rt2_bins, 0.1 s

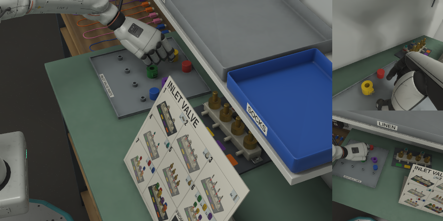R 674 289 66, 37 26 -89, 63 -77 4, 40, tips 21 24 176, 21 108 178, 9 62 105, -14 57 94, -30 56 85. Base. Camera 407 -1131 1130, 14 72 -68, 98 -22 -3

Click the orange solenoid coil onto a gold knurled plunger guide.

0 117 141 130 134 120 122 181 128 128 128 128 128 128 128 128 128 128 128 128 128 128 128 128 128 128
